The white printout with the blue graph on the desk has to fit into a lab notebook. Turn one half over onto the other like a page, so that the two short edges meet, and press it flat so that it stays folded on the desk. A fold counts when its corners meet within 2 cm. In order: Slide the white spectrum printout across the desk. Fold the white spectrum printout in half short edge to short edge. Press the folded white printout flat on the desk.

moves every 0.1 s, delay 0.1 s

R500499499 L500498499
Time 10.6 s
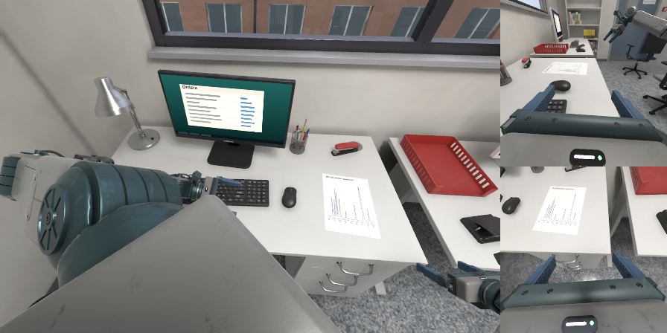C548 R638663304496575566600500506110e576648210 L491665359597521494492508401110e384592323

L505498500496497499500
L513497501489492498496
L525496502478485496500
L535495503467479493493
L542494505460475490500
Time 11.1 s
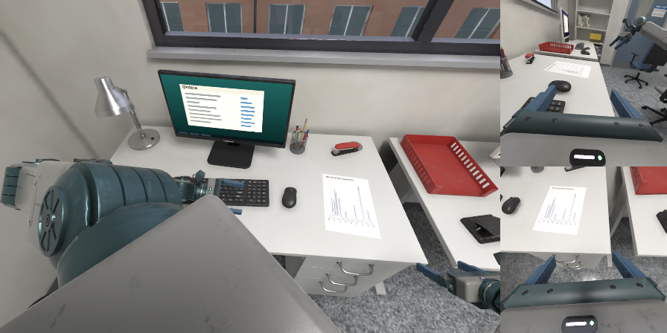C548 R638663304496575566600500506110e576648210 L495664359598519499499498400106e384596320

L544494505456473488497
L543494506455474486500
L542495505454475484500
L541496505454477482500
L540497505454478481495
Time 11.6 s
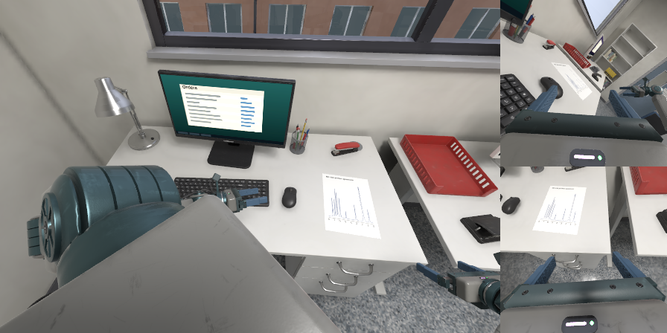C548 R638663304496575566600500506110e576648210 L514663363595507529527434430100e392617303

L539497505454480479500
L539498505454481478500
L539499504454482477500
L539499504455482476495
L538500503455483476500
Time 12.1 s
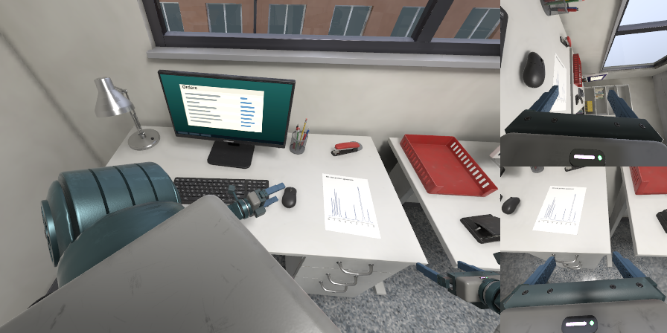C548 R637663305496575566600500506110e576648210 L530662366585505552510401493090e410637286

L539501503455484475500
L539502502454485475500
L539502502454485474495
L539503502454485474500
L541504502455486474497
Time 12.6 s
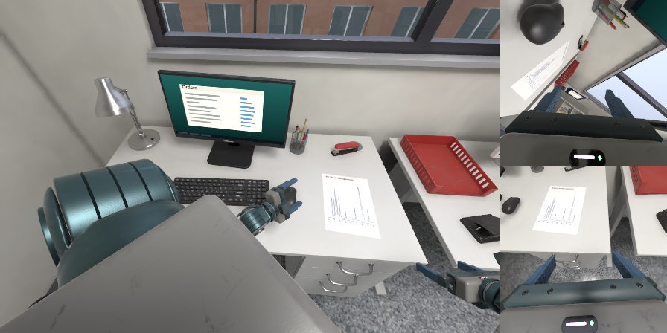C548 R637663305496575566600500506110e576648210 L547663368575513565469421552085e434649275

L542506502454486474500
L543506501454486475497
L544507501454485475500
L545508500454484476500
L546508500453483477500
